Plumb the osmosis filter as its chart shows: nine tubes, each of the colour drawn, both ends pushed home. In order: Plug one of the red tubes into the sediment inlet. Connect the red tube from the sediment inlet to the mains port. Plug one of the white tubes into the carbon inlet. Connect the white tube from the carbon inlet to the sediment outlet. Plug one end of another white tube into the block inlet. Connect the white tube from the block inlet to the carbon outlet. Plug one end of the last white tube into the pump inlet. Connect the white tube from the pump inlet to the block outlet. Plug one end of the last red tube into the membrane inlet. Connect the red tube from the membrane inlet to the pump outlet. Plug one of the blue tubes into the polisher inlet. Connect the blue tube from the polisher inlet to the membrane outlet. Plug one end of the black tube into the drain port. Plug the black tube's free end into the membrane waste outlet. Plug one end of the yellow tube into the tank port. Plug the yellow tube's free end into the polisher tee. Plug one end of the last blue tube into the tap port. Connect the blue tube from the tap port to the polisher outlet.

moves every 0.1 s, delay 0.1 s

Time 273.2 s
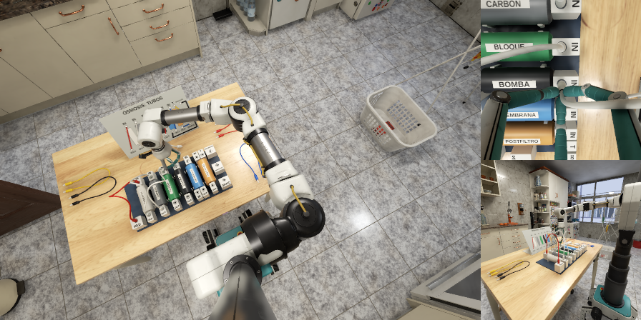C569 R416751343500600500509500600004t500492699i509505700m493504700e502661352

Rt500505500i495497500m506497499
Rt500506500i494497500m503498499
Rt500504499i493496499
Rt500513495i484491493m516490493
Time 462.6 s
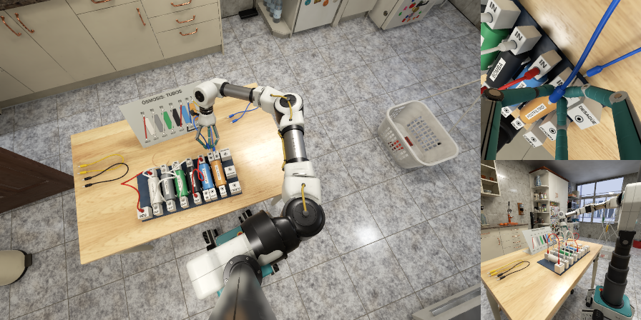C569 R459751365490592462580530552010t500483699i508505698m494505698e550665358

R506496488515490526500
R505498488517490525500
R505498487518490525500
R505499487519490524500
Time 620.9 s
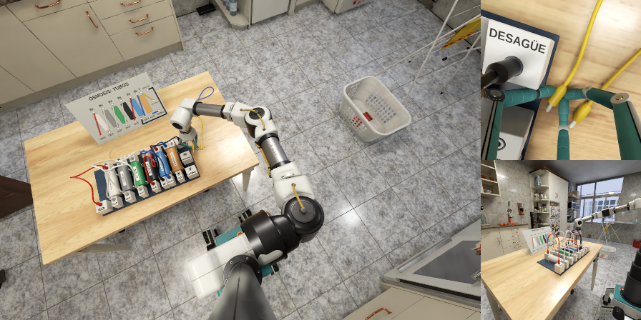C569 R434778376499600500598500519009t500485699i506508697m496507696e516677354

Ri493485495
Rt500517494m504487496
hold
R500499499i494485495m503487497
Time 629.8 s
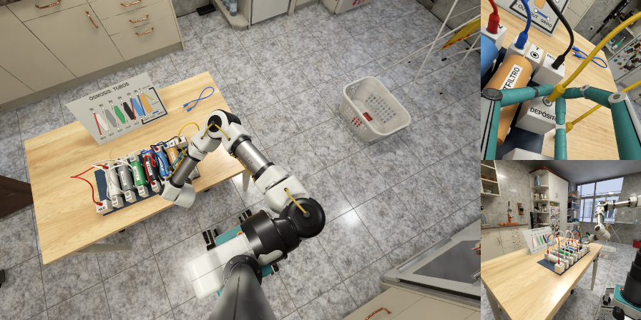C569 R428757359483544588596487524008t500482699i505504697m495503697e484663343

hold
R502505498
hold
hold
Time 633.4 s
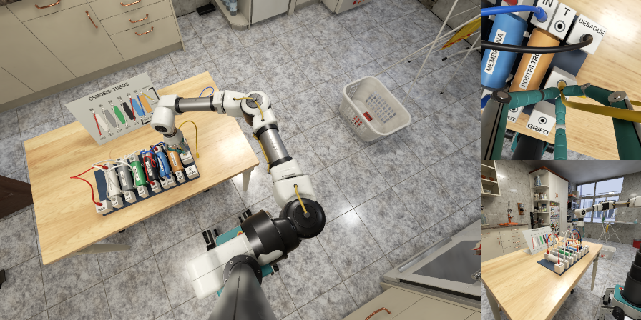C569 R425751359500600501594500533005t500492699i509505700m493503700e512659356

Ri495498500m506497500
Rt500505500i494497499m507497499
Rt500507499i493497499m504499498
R499501499t500508499i496499499
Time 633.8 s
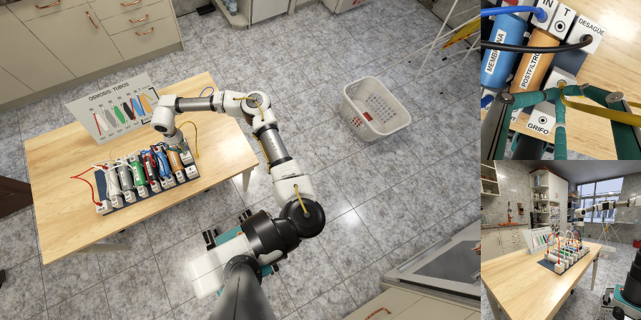C569 R425750359500600501594500533003t500494701i509504701m493503702e512658356

Rt500513495i483491493m518490492
Rt500531483i459476475m542475474
Rt500548469i440464453m561464451
R500502499t500552465i437464446m565461444
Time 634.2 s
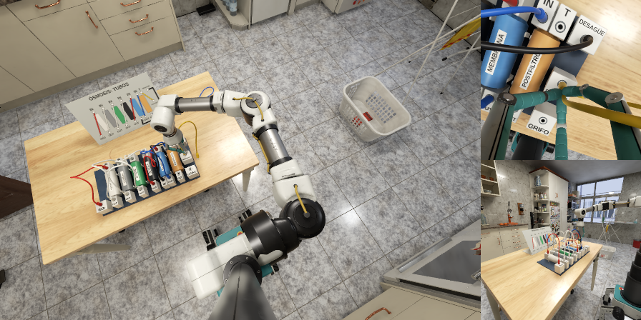C569 R425751359500600501594500533000t500497700i507504700m495503700e512658356

R500505498m563464445
R500509498i438464448
R501516499
R501522499i439464449m562464446
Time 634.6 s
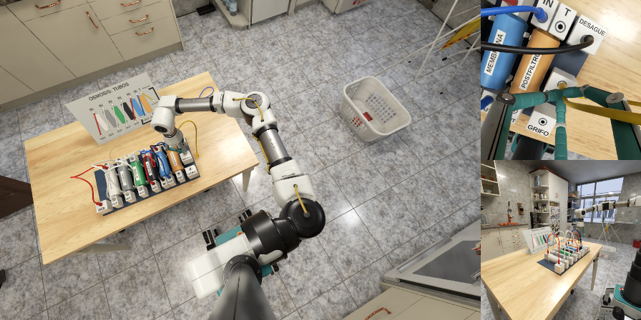C569 R425752359500600501594500533000t500497698i506504699m496503699e512659356

R502526499m562464447
R502528500t500550469
R502524500i439464451m562465449
R502524500i439464452
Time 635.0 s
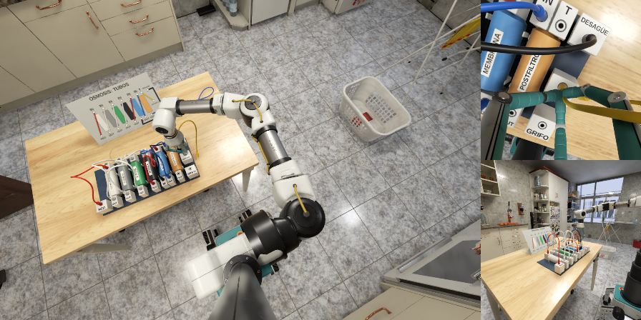C569 R424754360499600501594500533000t500497696i506504697m495502697e511661357

hold
R502522500m562465451
R502513500i439464453
R502505500
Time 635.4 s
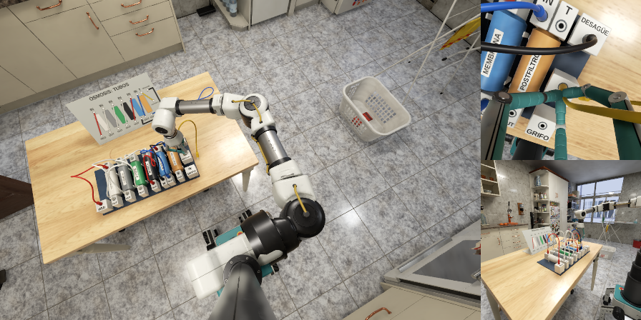C569 R423754361499600502594500533000t500497696i506504697m496502697e510661358

R501503500499500499500
Rm562465450
hold
hold
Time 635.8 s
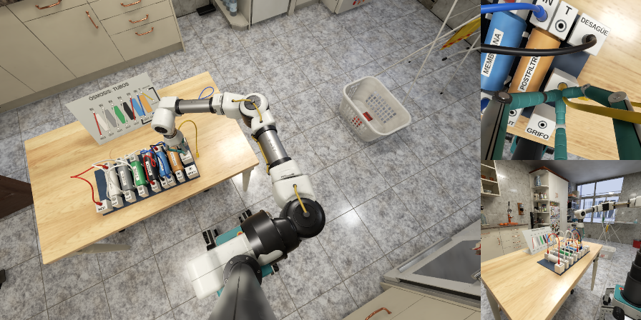C569 R425754359500600501594500533000t500497696i506504697m496502697e511661356

hold
hold
R501500499
R501496499
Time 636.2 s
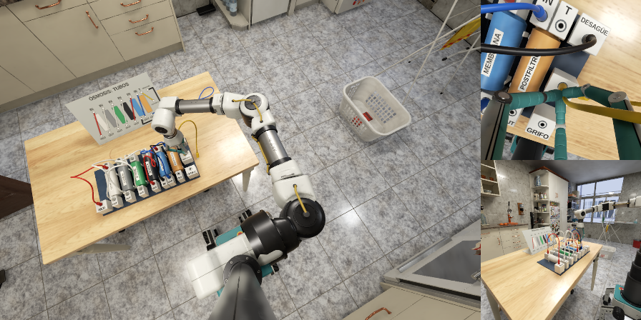C569 R425754359500600501594500533000t500497696i506504697m496502697e511661356

R501495499
R501497499
R501502499
R501506499i439465452
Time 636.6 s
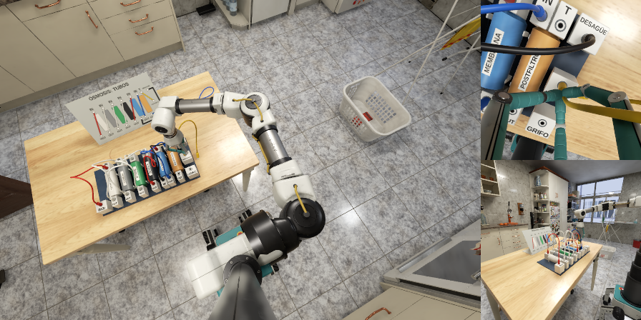C569 R426753359500600501594500533000t500497697i506504697m496502697e512660356

R501504499
R501501499t500549471i440465453m560466452
R500500499t500537481i452472469m549473468
Rt500512495i480488491m519490491
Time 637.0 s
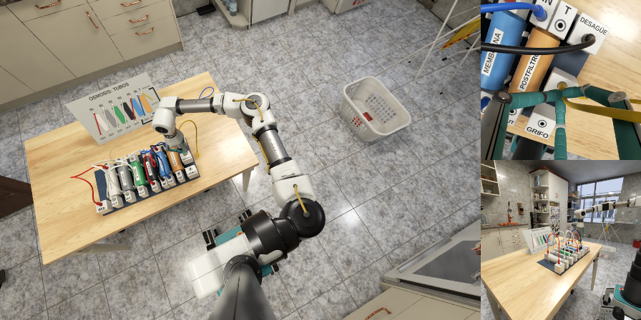C569 R425753359500600501594500533000t500497697i506504697m496502697e512660356

Rt500492502i502501501m496503501
Rt500489503i505503502m492505502
Rt500489503i506504502m491507502
Rt500495501i505504502m493508502
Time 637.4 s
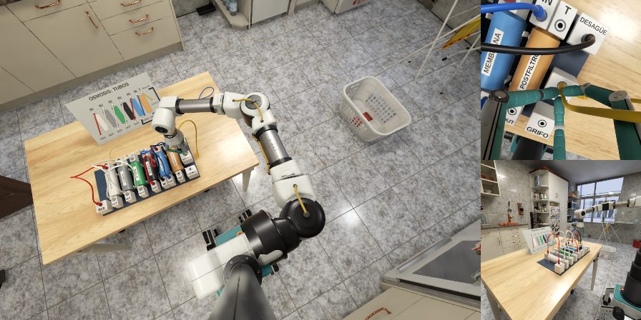C569 R426753359500600501594500533009t500488699i510505699m490504699e512660356

Ri502502501m498502500
R500497499t500499500i502501500m499501500
R501490498t500493500i506504500m495502500
R502482496t500490500i508504500m493504500
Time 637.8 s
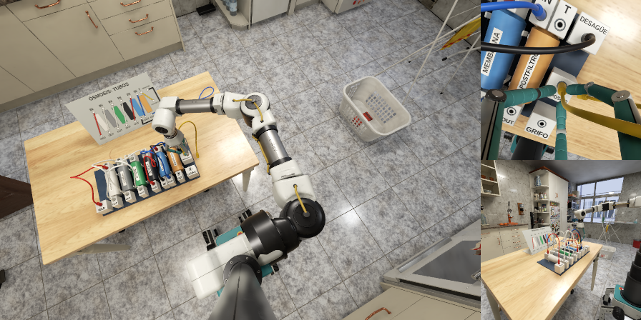C569 R426753359500600501594500533018t500485700i514508700m486509700e512660356

R506473492500502500500
R511468487500504500500t500499500i500500499m500500499
R519467482500511500500t500501500i499500500m500500499
R525470477500519500500i499500500
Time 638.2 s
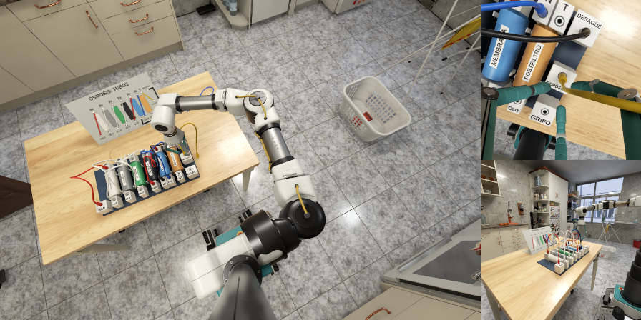C569 R428745356500600501595500531032t500477700i520511700m481511699e515656357

R530476475500529500500e528483506
R530482476500537499500t500502500i499499500m501499501e527486505
R528489480500543499500t500506498i492495497m506496498e525490504
R524494485499547499500t500501500i499499500m501499501e521495503
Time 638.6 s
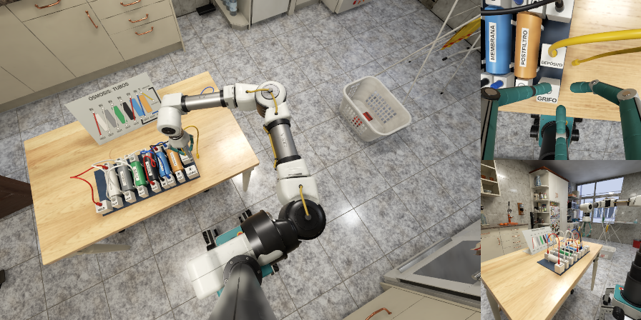C569 R438737349500600501600500497031t500478700i519511700m481511699e524650359

R520499490499548499500e518497502
R517502494499548500500t500498501m498501501
R514503497500548500500
R513505498500548500500i499499500m502499500
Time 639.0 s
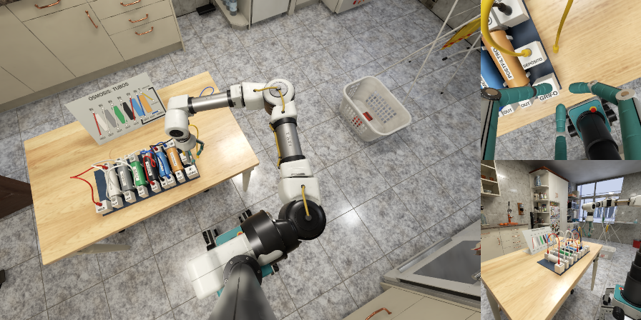C569 R444737346500600500584500446028t500479699i518510700m482510700e530648359

R512505500499548502500t500501500i499500500m501500500
R511506502499548504500
R510507505499547507500
R509508507499547509500
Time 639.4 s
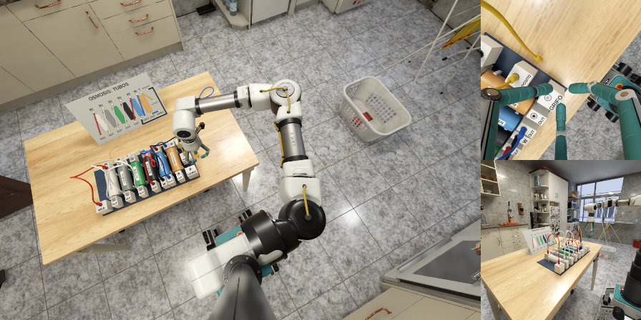C569 R448739346497600500542501409026t500480699i517510700m483510700e535650360

R508509508499547511500e532508499
R507510508499546512500e531507498
R506511509499545513500e534507498
R505513509500542515500
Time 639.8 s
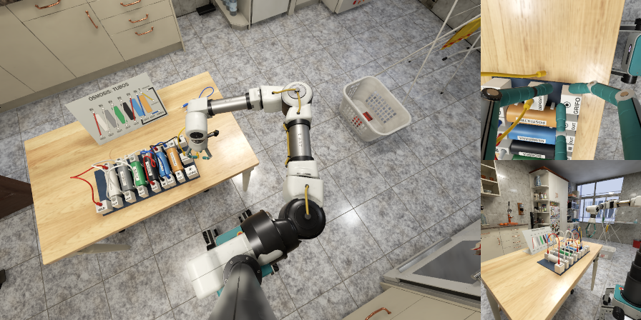C569 R450743350485599504490502401026t500480699i517510700m483510700e545652360

R503514509501536516500
R501514508502530516500
R500513506503521514500
R499511503503513512500
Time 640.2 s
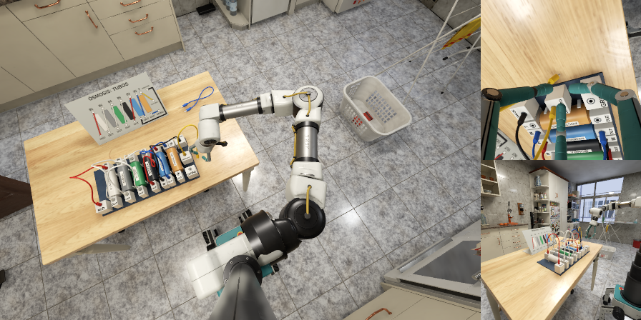C569 R450746353471595514451497413026t500480699i517510700m483510700e555655358

R499506502503506507500
R499502500
hold
hold
